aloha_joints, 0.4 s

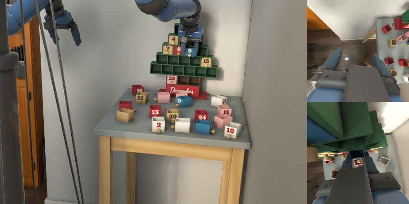R joints 11 42 48 12 -60 -22, 773 -305 975, 52 8 -85, 15 -99 0, 40. L joints -9 5 114 -2 -88 4, 549 149 1013, 49 -4 -87, -9 -100 0, 94. Torso joints 785. Base. Camera -852 -651 1259, 91 28 -30, 30 -95 4
[-0.156, 0.079, 1.981, -0.032, -1.543, 0.064, 1.00, 0.184, 0.725, 0.842, 0.204, -1.043, -0.389, 0.43, 0.785, 0.000, 0.000, 0.000]

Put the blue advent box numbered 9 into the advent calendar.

[-0.155, 0.079, 1.980, -0.031, -1.543, 0.063, 1.00, 0.182, 0.737, 0.821, 0.203, -1.032, -0.389, 0.36, 0.785, 0.000, 0.000, 0.000]
